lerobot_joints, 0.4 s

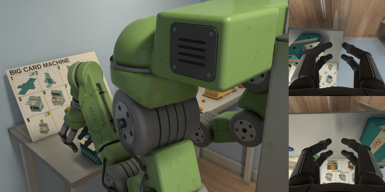R joints 1 3 51 80 61 -149 -29, 579 -203 919, 34 -1 -94, 0 100 0, 24, tips 18 -20 146, 18 19 146, -18 20 146, -18 -20 146. L joints -15 -21 83 70 54 -146 -19, 513 105 949, 34 0 -94, 0 100 0, 24, tips 19 20 147, 18 -20 147, -18 -20 147, -18 20 147. Torso joints 629. Base. Camera -232 519 1426, 67 -64 -37, -70 -72 -3
{"right_j1.pos": 0.5, "right_j2.pos": 2.7, "right_j3.pos": 50.7, "right_j4.pos": 79.7, "right_j5.pos": 61.0, "right_j6.pos": -149.2, "right_j7.pos": -29.4, "right_grip.pos": 19, "right_thumb_x.pos": 18.4, "right_thumb_y.pos": -20.5, "right_thumb_z.pos": 146.4, "right_index_x.pos": 18.4, "right_index_y.pos": 19.3, "right_index_z.pos": 146.5, "right_middle_x.pos": -18.4, "right_middle_y.pos": 19.7, "right_middle_z.pos": 146.4, "right_ring_x.pos": -18.4, "right_ring_y.pos": -19.8, "right_ring_z.pos": 146.5, "left_j1.pos": -14.8, "left_j2.pos": -21.5, "left_j3.pos": 83.2, "left_j4.pos": 69.9, "left_j5.pos": 53.6, "left_j6.pos": -146.3, "left_j7.pos": -19.3, "left_grip.pos": 19, "left_thumb_x.pos": 18.5, "left_thumb_y.pos": 20.2, "left_thumb_z.pos": 146.9, "left_index_x.pos": 18.4, "left_index_y.pos": -19.7, "left_index_z.pos": 146.6, "left_middle_x.pos": -18.4, "left_middle_y.pos": -19.9, "left_middle_z.pos": 146.7, "left_ring_x.pos": -18.4, "left_ring_y.pos": 19.9, "left_ring_z.pos": 146.9, "t1.pos": 628.6, "forward.pos": 0.0, "left.pos": 0.0, "turn_left.pos": 0.0}

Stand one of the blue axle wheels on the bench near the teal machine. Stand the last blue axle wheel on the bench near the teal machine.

{"right_j1.pos": 0.6, "right_j2.pos": 3.5, "right_j3.pos": 49.6, "right_j4.pos": 80.5, "right_j5.pos": 62.5, "right_j6.pos": -150.8, "right_j7.pos": -27.9, "right_grip.pos": 19, "right_thumb_x.pos": 18.4, "right_thumb_y.pos": -20.5, "right_thumb_z.pos": 146.6, "right_index_x.pos": 18.4, "right_index_y.pos": 19.3, "right_index_z.pos": 146.3, "right_middle_x.pos": -18.4, "right_middle_y.pos": 19.4, "right_middle_z.pos": 146.4, "right_ring_x.pos": -18.4, "right_ring_y.pos": -20.4, "right_ring_z.pos": 146.5, "left_j1.pos": -14.9, "left_j2.pos": -21.9, "left_j3.pos": 84.6, "left_j4.pos": 68.8, "left_j5.pos": 53.5, "left_j6.pos": -146.1, "left_j7.pos": -19.4, "left_grip.pos": 19, "left_thumb_x.pos": 18.5, "left_thumb_y.pos": 20.4, "left_thumb_z.pos": 147.0, "left_index_x.pos": 18.4, "left_index_y.pos": -20.0, "left_index_z.pos": 146.7, "left_middle_x.pos": -18.4, "left_middle_y.pos": -20.4, "left_middle_z.pos": 147.0, "left_ring_x.pos": -18.4, "left_ring_y.pos": 19.6, "left_ring_z.pos": 147.0, "t1.pos": 634.8, "forward.pos": 0.0, "left.pos": 0.0, "turn_left.pos": 0.0}
